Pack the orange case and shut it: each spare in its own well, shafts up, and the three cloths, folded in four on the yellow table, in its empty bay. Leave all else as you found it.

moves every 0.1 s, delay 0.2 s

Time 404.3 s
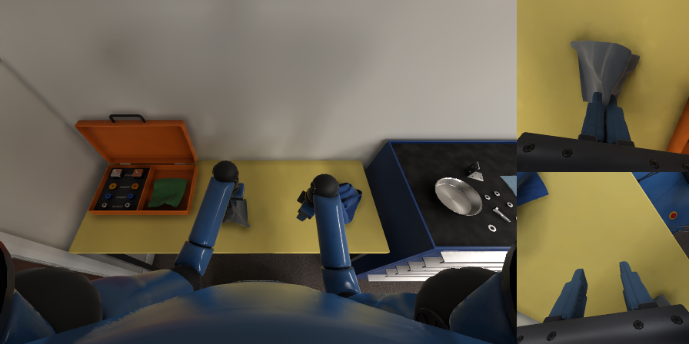C557 R545696331492600505447500415046e556654250 L477696342500600504401500513007e454652265 E500557

L498493506502514502500
L498495506502515503500
L497496506502515503500
L497497506503515503500
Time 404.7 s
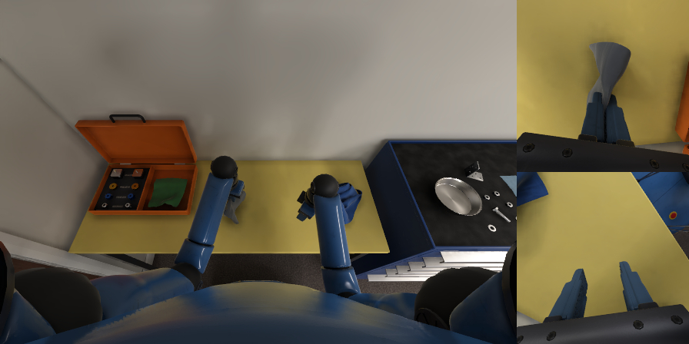C557 R545696331492600505447500415046e556654250 L477690345499600507406497533007e454652266 E500557

L497497506503514503500
L498497505502514502500
L498497506502515502500
L497497506503515503500
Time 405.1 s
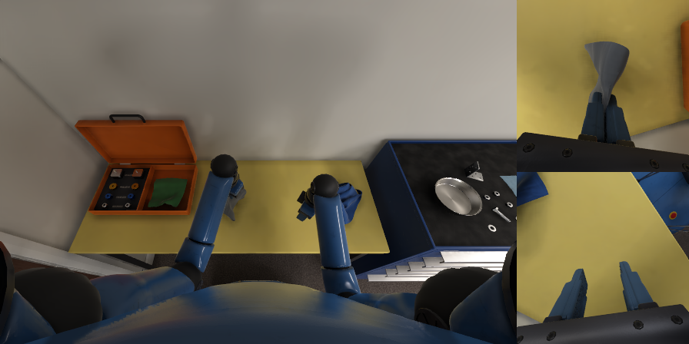C557 R545696331492600505447500415046e556654250 L475689347497599511414492551007e455651267 E500557

L497497506503514503500
L497498506502514503500
L498497506502515503500
L498497506502515503500
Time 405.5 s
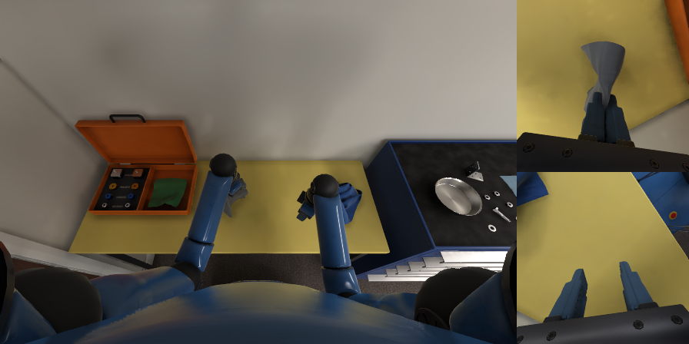C557 R545696331492600505447500415046e556654250 L474688350496599515428487568006e454651267 E500557

L498497506503514502500
L497497505503514502500
L497497505502514503500
L498497506502514503500
